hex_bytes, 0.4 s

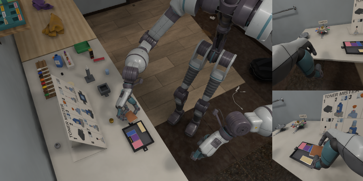R -20 1094 609, 39 77 -51, -80 1 -60, 29, tips 24 24 136, 25 92 136, 9 56 79. L 310 1041 395, -28 94 18, 59 2 81, 26, tips 24 -26 133, 25 -90 135, 9 -54 93. Base. Camera 1166, 1 81 59, 100 -1 0

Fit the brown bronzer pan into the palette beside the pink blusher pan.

ADF7DCB2F74C833954E15800800800800800800800800800800800800800800800C72800800800800800800800800800800800800
